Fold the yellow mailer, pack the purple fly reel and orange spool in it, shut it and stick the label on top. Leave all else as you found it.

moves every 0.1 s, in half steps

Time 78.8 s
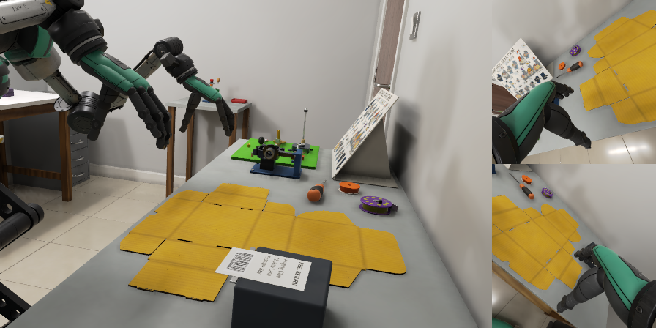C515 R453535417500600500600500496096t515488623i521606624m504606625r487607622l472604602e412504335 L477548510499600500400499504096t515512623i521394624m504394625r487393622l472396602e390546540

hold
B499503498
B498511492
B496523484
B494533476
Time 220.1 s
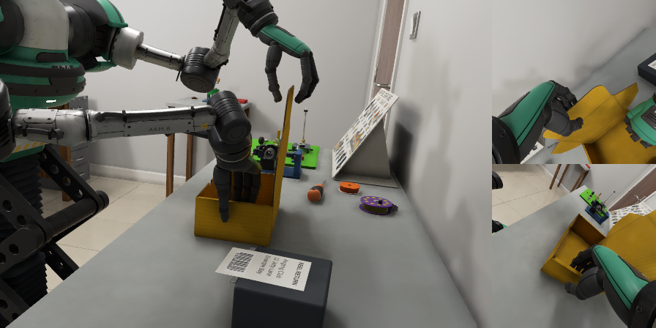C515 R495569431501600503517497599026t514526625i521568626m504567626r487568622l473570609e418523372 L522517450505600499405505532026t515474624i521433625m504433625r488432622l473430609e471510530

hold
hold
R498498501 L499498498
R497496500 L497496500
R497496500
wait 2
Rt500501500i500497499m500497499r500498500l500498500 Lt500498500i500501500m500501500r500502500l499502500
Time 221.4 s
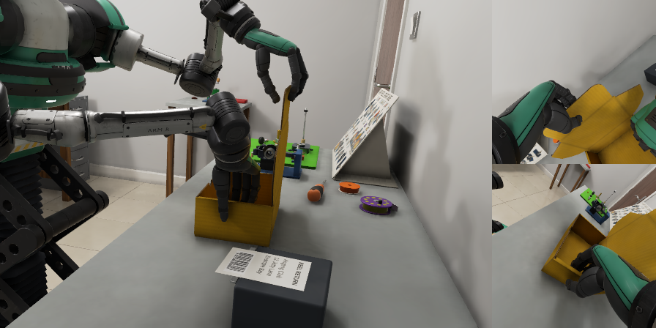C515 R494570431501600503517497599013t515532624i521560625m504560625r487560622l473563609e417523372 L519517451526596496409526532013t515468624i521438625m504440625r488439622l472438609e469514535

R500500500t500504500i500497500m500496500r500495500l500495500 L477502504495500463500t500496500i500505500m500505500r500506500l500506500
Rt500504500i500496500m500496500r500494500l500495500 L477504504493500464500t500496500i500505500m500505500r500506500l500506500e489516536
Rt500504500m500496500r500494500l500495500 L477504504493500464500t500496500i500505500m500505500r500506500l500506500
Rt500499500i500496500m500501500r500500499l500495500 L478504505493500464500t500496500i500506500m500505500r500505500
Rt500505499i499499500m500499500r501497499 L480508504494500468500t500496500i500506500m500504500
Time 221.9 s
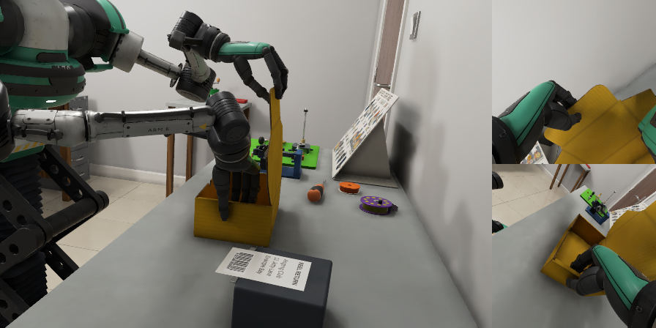C515 R494570431501600503517497599008t515533625i522556625m504557625r487556622l472556610e417523372 L514517452556582490423557529002t515463625i521444626m504447626r488448622l472446610e466519544

Rt501514495i499496498m500498498r501496499l500499500 L481510503495500473500t500499500i500502500m500501500r500503500
Rt502522492i499492497m500495498r501497499l501498499 L481512503496498474500t501492497i500505498m500501499r500503500l500501499
Rt502522491i499491496m500495497r500496498 L484516503496498474500t502483493i499510495m500503497l500502499
Rm500495498r500495498 L484518503496500474500t502478491i499512494m500505497r501504498
Rr500496498 L484518503496500474500t502480492r501505498e487514516
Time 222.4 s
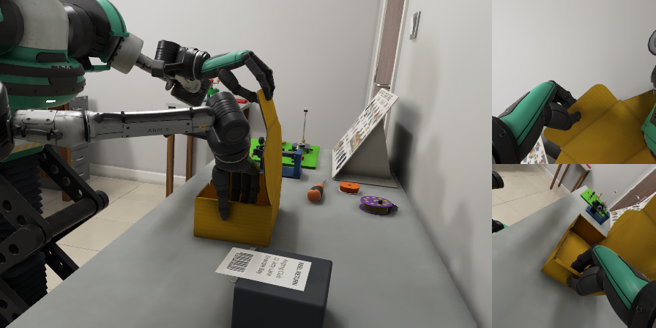C515 R494570431501600503516497599004t515536624i520555625m504556625r487556622l472556609e417523372 L509519452575565487439575527000t515461624i521446625m503448625r488450622l472446609e462524549

L487524503495500475500m501505498l501502499e488514513
L488530502495498478500e486518512
L490536503496498480500
L491540502497498481500
L496544501498498486500t502484494i499512496m500507497r501506497l501501500
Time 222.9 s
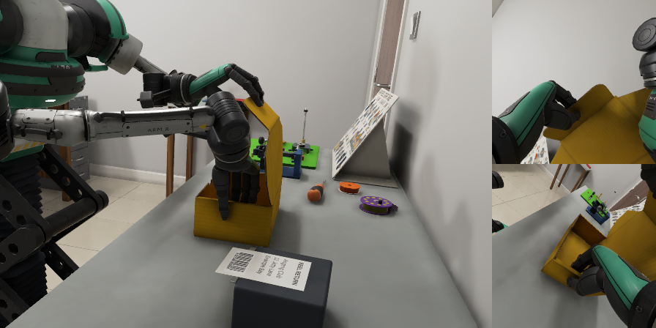C515 R494570431501600503516497599004t515536624i520556625m504556625r487556622l472556609e417523372 L505524453586548485456586524000t515459623i521445625m504447625r487449623l473448608e459528552

L500544500498500488500
L503540500497500490500
L504538502498498491500t502482493i500510496m501505498
L507534499499498493500
L510534499502498496500
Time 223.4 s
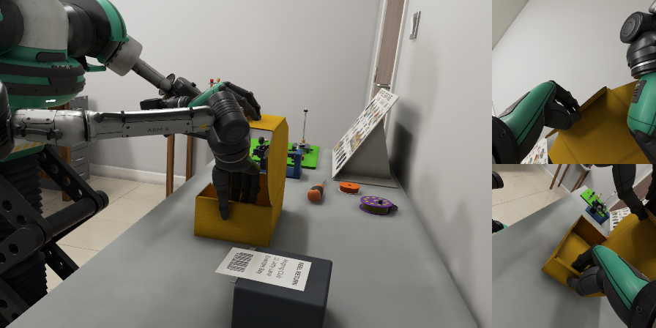C515 R494570431501600503516497599004t515537624i520556625m504556625r487555622l472555609e417523372 L505531453591538484465591522000t516461624i521446625m504447625r488451622l473447609e456532553

L512534498502500499500
L512536498500500500500t500481492m500507497r501503498
Le502502496
L509524498502498506500
hold
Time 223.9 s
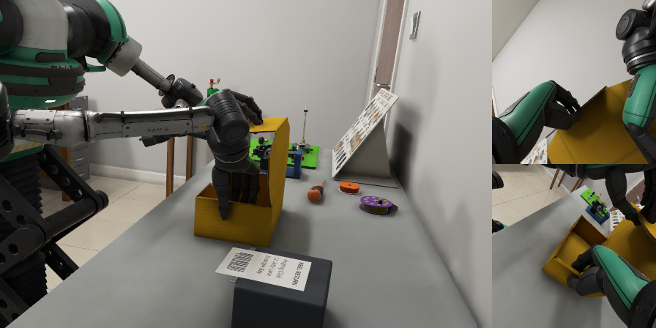C515 R494570431501600503516497599004t515537624i520556625m504556625r487555622l472555609e417523372 L506533453593534483470593521002t516461624i521444626m504445626r488450622l473447609e456533552

hold
L507518499t500486495i499509497m501507498r500502499
L507516499t500495498i500503499m500502499r500501500
L507514499t500501500i500499500m500499500r500499500l500499500
L507510499t500501500i500499500m500499500r500499500l500498500
L506504500t500501500i500499500m500499500r500499499l500497500
L504500502t500499499i500502499m500501499r500501499l500499500
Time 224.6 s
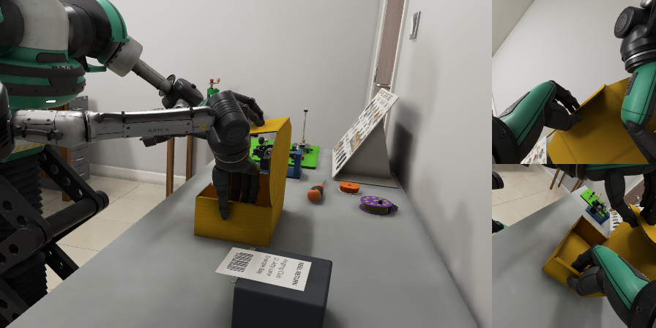C515 R494570431501600503516497599004t515537624i520556625m504556625r487555622l472555609e417523372 L506534453592536484467592522007t516464624i521441626m504442626r487447622l473446609e456533552

L495494510498500510500t500502499i500499499m500498499r500498499l500497500
Rt501520493i500490496r501497499l500499500 L489490518494502518500r500496500l500497500
L485488526493504519500t499508500i500493499m500491499r500490500l501492500
L485488526493504519500t499504501i500497499m500496500r500489500l499493500
L486488527494502518500t499507501i500492499m500493500r501484499l499489500
